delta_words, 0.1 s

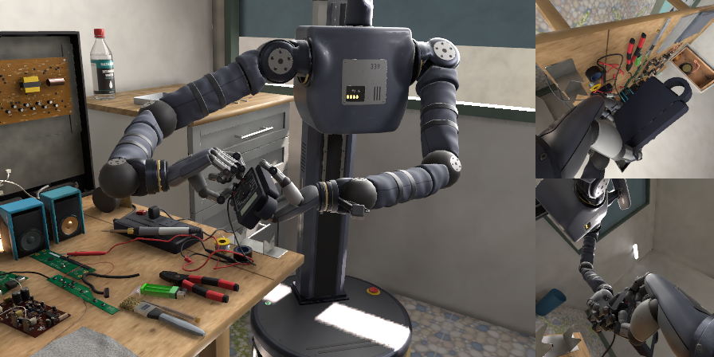R -50 304 849, 83 56 1, 54 -80 26, 11, tips 18 29 106, 18 65 108, 6 43 74, -10 40 66, -21 39 60. L -24 296 848, -80 -60 -6, 59 -80 11, 77, tips 17 -3 126, 21 -96 126, 4 -94 125, -13 -89 121, -27 -91 109. Camera 1170, 1 32 95, 100 -2 0

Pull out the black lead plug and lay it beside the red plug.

R right 1 down 1 away 1 close 1t500500500i500500500m500500499r500500500l500500499 L up 1 tipaway 0 close 15t502446490i500529501m500523497r500500500l500500500
